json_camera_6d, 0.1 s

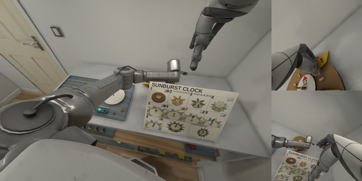R 172 -109 296, 0 65 76, 44 -68 59, 104, tips 9 -10 133, 25 112 135, 7 113 135, -11 113 131. L 292 -97 856, 0 65 76, -32 72 -62, 0, tips 19 -46 121, 20 -55 122, 7 -48 68, -11 -47 60. Base. Head 26 49. Camera 1478, 0 -65 -76
{"right": {"position": [0.172, -0.109, 0.296], "rotation": [-0.899, -0.330, 0.288, 0.438, -0.681, 0.587], "gripper": 0.104, "thumb": [0.009, -0.010, 0.133], "index": [0.025, 0.112, 0.135], "middle": [0.007, 0.113, 0.135], "ring": [-0.011, 0.113, 0.131]}, "left": {"position": [0.292, -0.097, 0.856], "rotation": [0.948, 0.242, -0.207, -0.319, 0.720, -0.617], "gripper": 0.000, "thumb": [0.019, -0.046, 0.121], "index": [0.020, -0.055, 0.122], "middle": [0.007, -0.048, 0.068], "ring": [-0.011, -0.047, 0.060]}, "base": [0.000, 0.000, 0.000], "head": [0.454, 0.857]}

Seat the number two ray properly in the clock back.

{"right": {"position": [0.172, -0.110, 0.297], "rotation": [-0.899, -0.330, 0.288, 0.438, -0.680, 0.588], "gripper": 0.104, "thumb": [0.009, -0.010, 0.133], "index": [0.025, 0.112, 0.135], "middle": [0.007, 0.113, 0.135], "ring": [-0.011, 0.113, 0.131]}, "left": {"position": [0.291, -0.100, 0.852], "rotation": [0.945, 0.248, -0.212, -0.326, 0.717, -0.616], "gripper": 0.000, "thumb": [0.022, -0.074, 0.105], "index": [0.027, -0.028, 0.102], "middle": [0.007, -0.048, 0.068], "ring": [-0.012, -0.046, 0.060]}, "base": [0.000, 0.000, 0.000], "head": [0.454, 0.857]}
